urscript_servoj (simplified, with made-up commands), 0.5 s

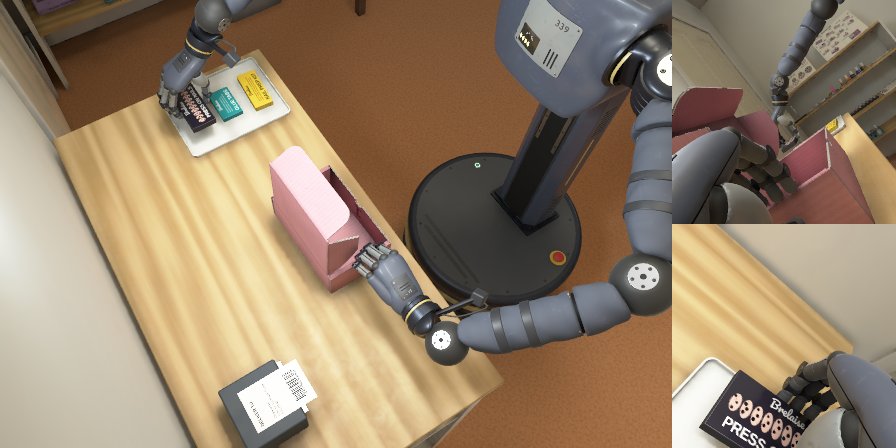R joints 94 47 -120 61 98 -32 13, 698 -406 840, 0 0 -100, 100 5 0, 52, tips 15 12 124, 21 79 125, 4 79 125, -13 79 121, -28 75 109. L joints 72 45 -101 69 0 60 65, 560 133 851, 5 -68 -73, -4 73 -69, 21, tips 15 -29 124, 21 -65 125, 4 -65 125, -12 -65 122, -27 -67 110. Torso joints 634. Base. Camera 865 504 1891, -24 -41 -88, -85 52 -1
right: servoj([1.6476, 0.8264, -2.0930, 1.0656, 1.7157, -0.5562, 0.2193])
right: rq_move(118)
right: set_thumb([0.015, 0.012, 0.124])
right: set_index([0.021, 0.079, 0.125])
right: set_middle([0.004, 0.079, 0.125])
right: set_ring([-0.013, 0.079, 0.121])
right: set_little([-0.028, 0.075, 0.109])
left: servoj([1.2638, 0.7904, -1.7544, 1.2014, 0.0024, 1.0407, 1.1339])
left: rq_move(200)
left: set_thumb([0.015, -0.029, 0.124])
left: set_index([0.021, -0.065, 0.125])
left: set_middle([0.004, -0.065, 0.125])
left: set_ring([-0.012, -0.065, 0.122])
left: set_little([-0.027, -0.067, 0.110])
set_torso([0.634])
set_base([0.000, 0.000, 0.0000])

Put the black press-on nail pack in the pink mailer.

right: servoj([1.8566, 0.9830, -2.1396, 1.7157, 1.1002, -0.7268, 0.9696])
right: rq_move(157)
right: set_thumb([0.016, 0.021, 0.124])
right: set_index([0.021, 0.073, 0.125])
right: set_middle([0.004, 0.077, 0.124])
right: set_ring([-0.013, 0.077, 0.121])
left: servoj([1.2609, 0.7794, -1.7672, 1.1855, -0.0073, 1.0317, 1.1451])
left: rq_move(241)
left: set_index([0.022, -0.064, 0.125])
left: set_middle([0.004, -0.051, 0.121])
left: set_ring([-0.013, -0.066, 0.122])
set_torso([0.633])
set_base([0.000, 0.000, 0.0003])
